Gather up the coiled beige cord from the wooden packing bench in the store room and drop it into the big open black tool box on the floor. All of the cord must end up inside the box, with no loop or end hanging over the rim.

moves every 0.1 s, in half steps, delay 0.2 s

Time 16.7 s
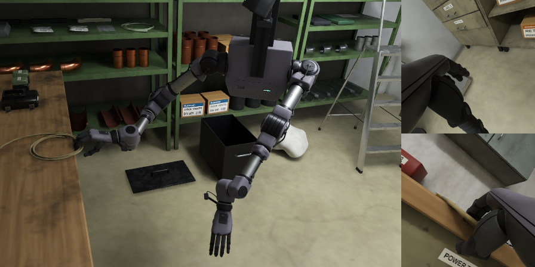C530 R383705566427562470443421477037t515520624i523573625m505572625r487574622l466574609e458683663 L531763499500600500518500598096t515512623i526395624m505394625r484394622l460398603e587663564

Rl501495500
Ri500496500m500495500r500495500l501495500
Rt500503500i500496500m500495500r500495500l501495500
Rt500503500i500496500m500495500r500495500l501495500
Rt500503500i500496500m500495500r500495500l501495500
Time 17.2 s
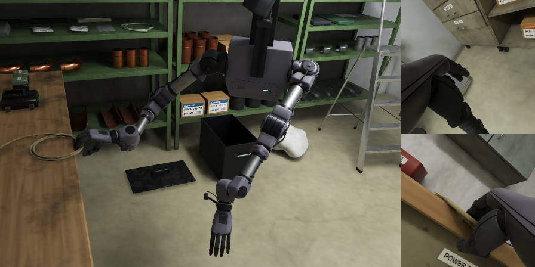C530 R383705566427562470443421477028t515525624i522568625m505567625r487568622l467568609e458683663 L531763499500600500518500598096t515512623i526395624m505394625r484394622l460398603e586663564

Rt500503500i500496500m500495500r500495500l501495500
Rt500503500i500496500m500495500r500495500l501495500
Rt500504500i500496500m500495500r500495500l501495500
Rt500504500i500496500m500495500r500495500l501495500
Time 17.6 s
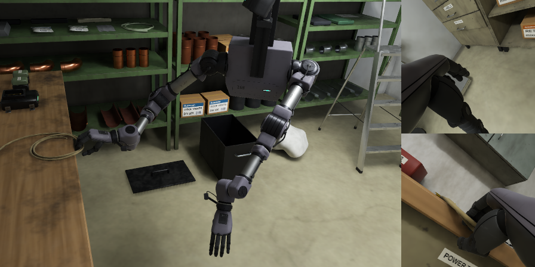C530 R383705566427562470443421476019t515528624i522563625m505560625r488561622l469562609e458683663 L531763499500600500518500598096t515512623i526395624m505394625r484394622l460398603e587663564

Rt500504500i500496500m500495500r500495500l501495500
Rt500504500i500496500m500495500r500494500l501495500
Rt500504500i500496500m500495500r501494500l501495500
Rt500504500i500496500m500495500r501494500l501494500
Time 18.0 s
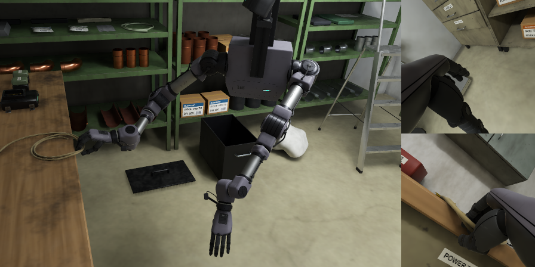C530 R383705566427562470443421476008t515533624i521558625m505554625r489555622l470556609e458683663 L531763499500600500518500598096t515512623i526395624m505394625r484394622l460398603e587663564

Rt500504500i500495500m500495500r500495500l501494500
Rt500504500i500495500m500496500
Rt500504500i500495500
Rt500505500i499494499
